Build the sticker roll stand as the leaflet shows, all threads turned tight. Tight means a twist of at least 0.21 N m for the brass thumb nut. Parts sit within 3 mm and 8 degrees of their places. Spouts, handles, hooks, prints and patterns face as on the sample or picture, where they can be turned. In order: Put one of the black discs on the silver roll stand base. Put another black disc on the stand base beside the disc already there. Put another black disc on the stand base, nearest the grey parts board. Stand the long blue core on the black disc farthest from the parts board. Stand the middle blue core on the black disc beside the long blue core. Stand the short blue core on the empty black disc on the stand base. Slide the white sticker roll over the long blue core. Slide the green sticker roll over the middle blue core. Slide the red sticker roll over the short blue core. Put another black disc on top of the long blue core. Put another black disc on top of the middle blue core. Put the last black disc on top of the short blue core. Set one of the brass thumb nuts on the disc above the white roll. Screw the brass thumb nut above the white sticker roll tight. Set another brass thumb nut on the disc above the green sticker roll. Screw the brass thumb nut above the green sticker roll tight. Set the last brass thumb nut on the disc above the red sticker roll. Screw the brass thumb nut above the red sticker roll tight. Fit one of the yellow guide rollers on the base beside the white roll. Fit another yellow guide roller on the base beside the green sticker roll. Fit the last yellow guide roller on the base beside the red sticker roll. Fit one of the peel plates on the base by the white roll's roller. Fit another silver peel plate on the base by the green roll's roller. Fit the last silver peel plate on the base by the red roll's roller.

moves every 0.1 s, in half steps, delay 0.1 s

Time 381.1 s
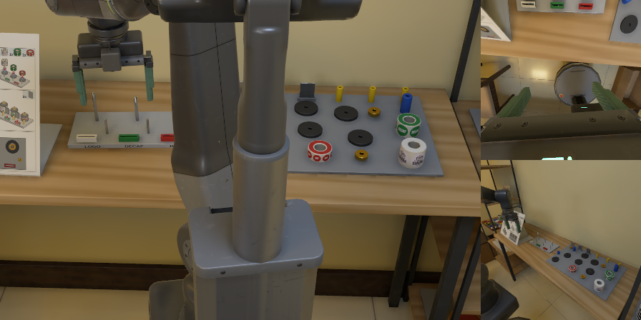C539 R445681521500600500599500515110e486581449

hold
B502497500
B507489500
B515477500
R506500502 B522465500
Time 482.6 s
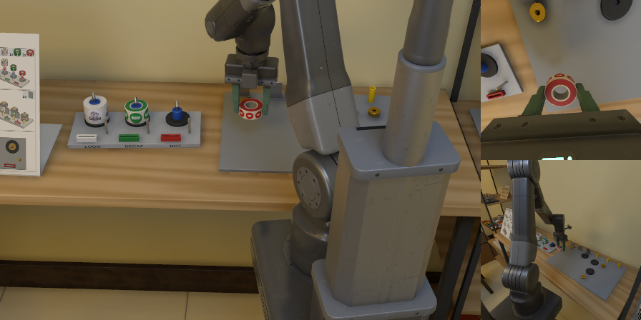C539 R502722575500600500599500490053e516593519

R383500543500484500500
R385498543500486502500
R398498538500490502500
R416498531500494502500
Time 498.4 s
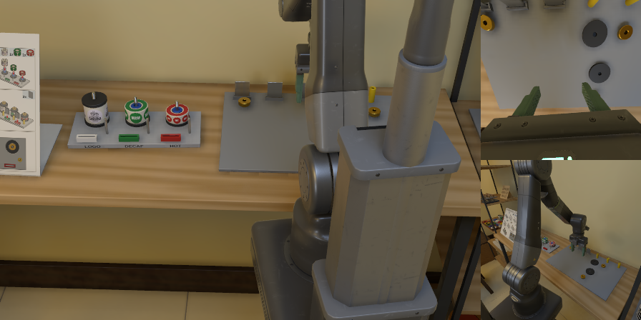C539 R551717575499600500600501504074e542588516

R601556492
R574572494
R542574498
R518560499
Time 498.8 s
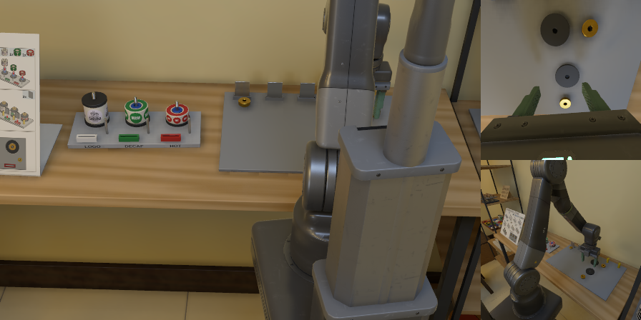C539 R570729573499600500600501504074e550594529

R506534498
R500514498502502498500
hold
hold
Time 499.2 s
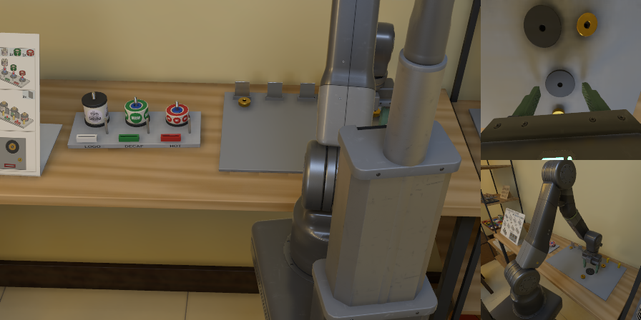C539 R572736573500600501600500503074e550596533

hold
hold
hold
R498500500
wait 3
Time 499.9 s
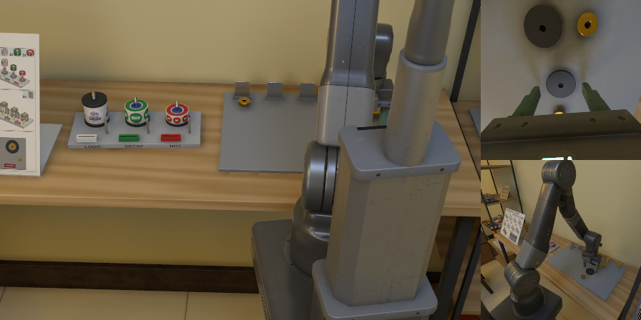C539 R571736573500600501600500503074e550596533

R498508500498498500500
R498518500
R498522498
R500518498
R500508498
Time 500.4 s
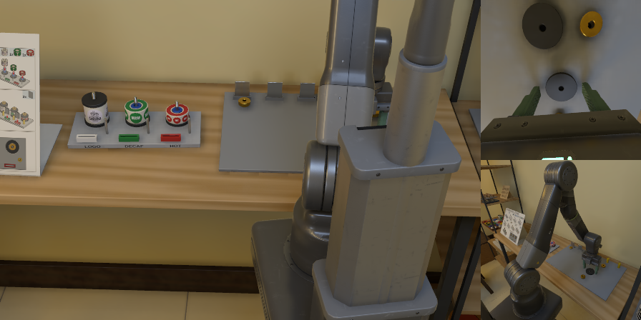C539 R571740573500600500600500504074e551599537

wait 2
R498500498
R498500498500500500460
R500500498500500500460
R500498498500500500460
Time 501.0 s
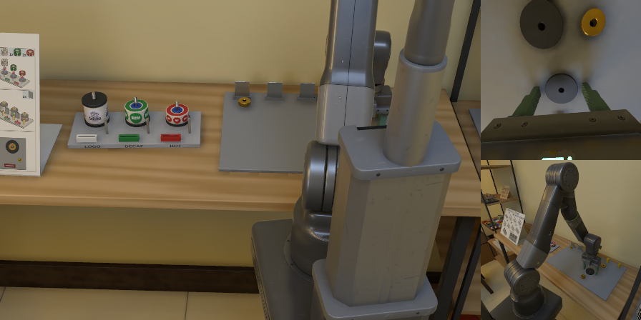C539 R571741573500600500600500504074e551599537

hold
R498498498500500500460
R500498498500500500490
R500498498500500500490
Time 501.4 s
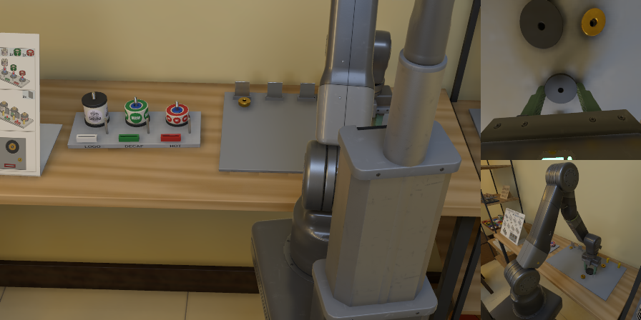C539 R571740573500600499600500504055e551599537

R500492500502500500490
R498482500
R494458498
R486432499
R462418502
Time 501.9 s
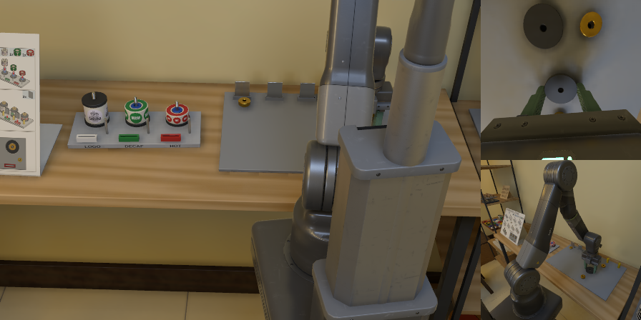C539 R571734574500600500600500504055e549594530

R432418506
R401440508498500500500
R381466511
R371488514
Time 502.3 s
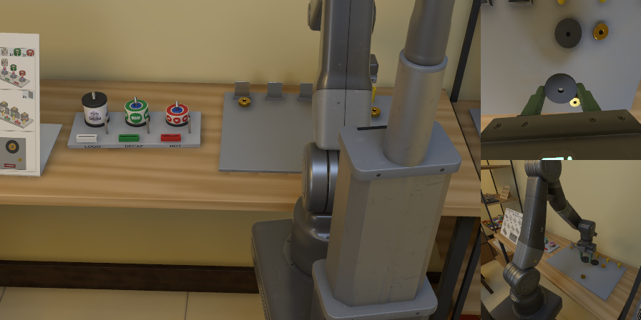C539 R554720575501600500600499504055e539589519

R369496514
R369500514
R369502514
R369502514
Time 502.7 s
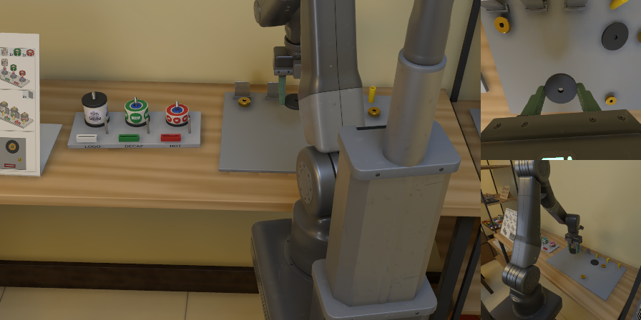C539 R527719578501600500600499504055e527590519

R369502514
R371500514
R371500514
R369502514
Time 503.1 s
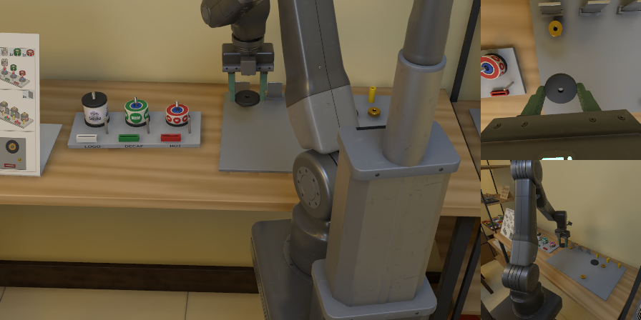C539 R499719582501600500600499504055e515594521

R369502514
R371502514
R371500514
R371500514
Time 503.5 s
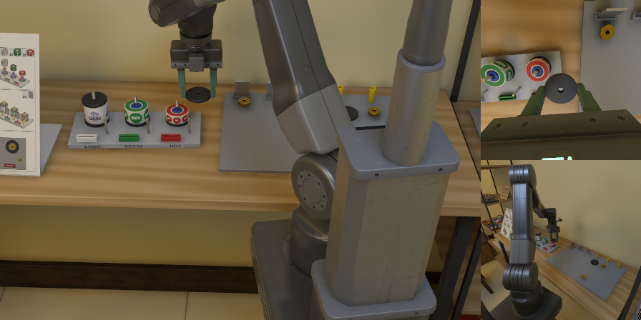C539 R471719585501600500600499504055e501601523

R377500513
R395500510
R415498507
R448496505
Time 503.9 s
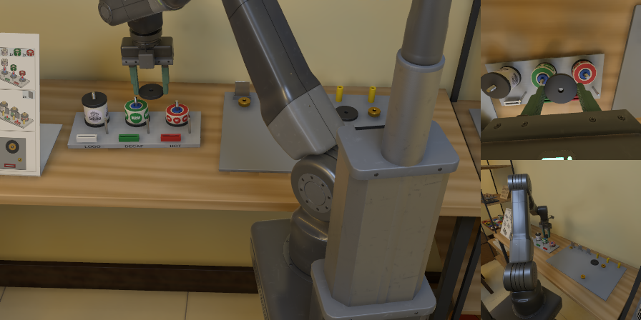C539 R446720587501600500600499504055e489609525

R476498503
R494498500500502502500
hold
hold
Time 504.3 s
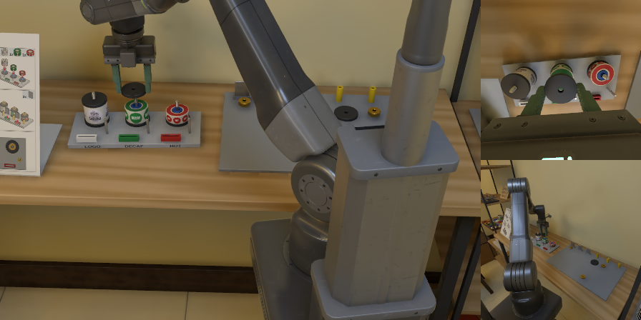C539 R441720588500600500600500503055e487610525

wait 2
R504498498
hold
R504498498
hold
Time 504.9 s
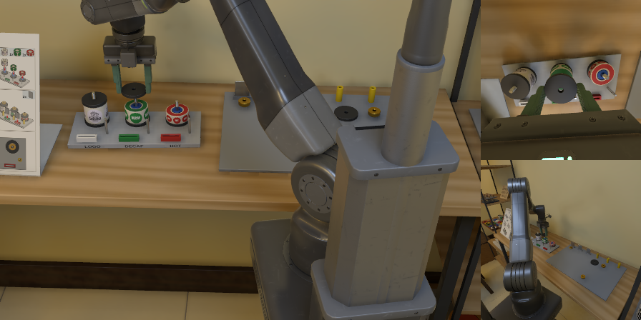C539 R441720588500600500600500503055e487610525

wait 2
R502508498
R504520498502500500500
R504530498
R502530498
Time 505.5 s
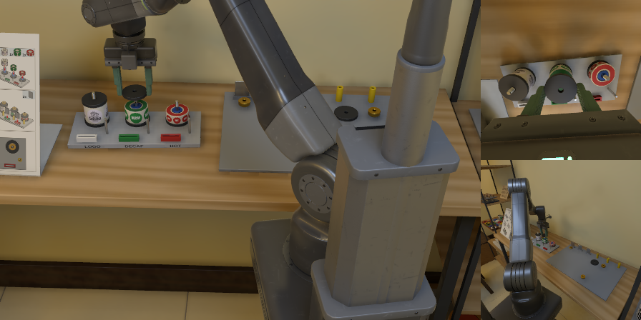C539 R442723588500600500600500503055e486611526

R502528498
R502522498
R502512498
hold
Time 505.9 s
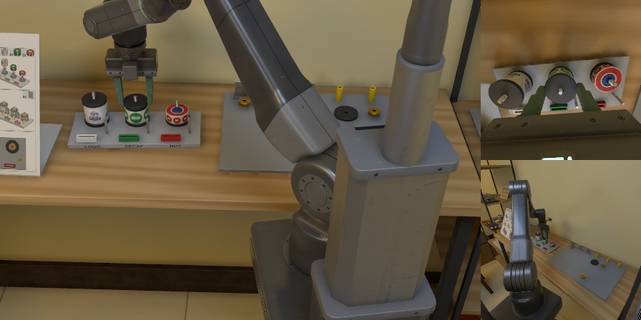C539 R441728588500600500600500503055e485613528

hold
R502498498
R502498498500500500519
hold
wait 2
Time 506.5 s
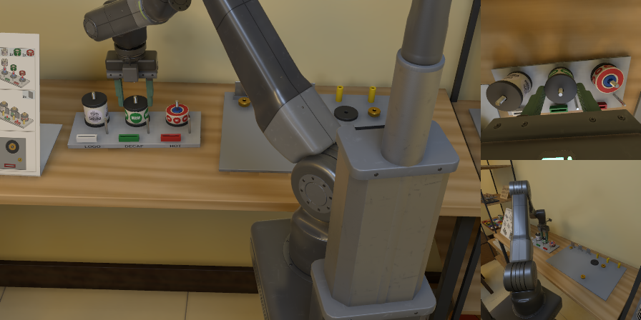C539 R441729588500600500600500503068e484614528

hold
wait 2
R502492498
R502484498
R508468500500498500500
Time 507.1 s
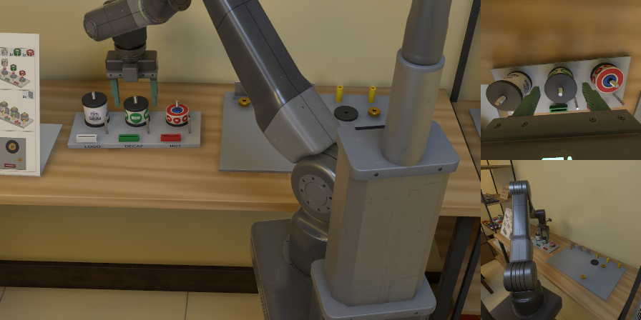C539 R442728588500600500600500503074e485613527

R522456501
R554458503500496500500
R588468505500492500500
R614482507500490500500
